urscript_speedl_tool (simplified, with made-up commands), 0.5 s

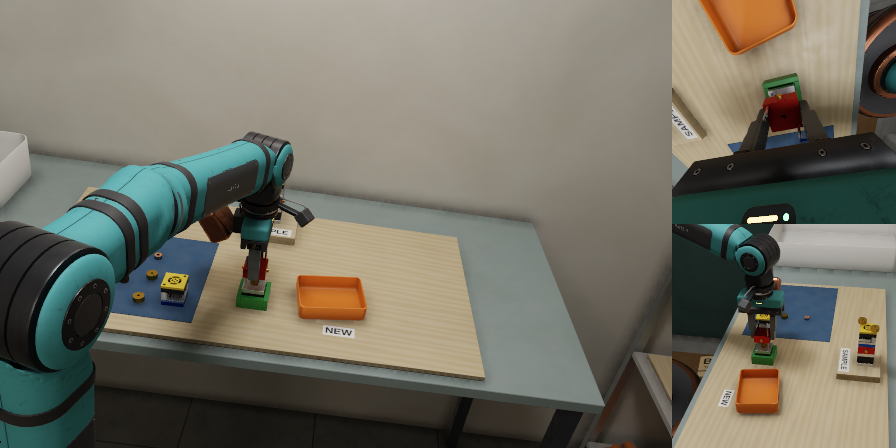R -54 737 990, 0 100 0, -5 0 -100, 42. Camera 1652, 7 53 84, 99 -13 0

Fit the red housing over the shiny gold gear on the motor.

speedl(in_tool([-0.001, -0.001, 0.043, 0.00, 0.00, 0.00]), a=5)
rq_move(182)
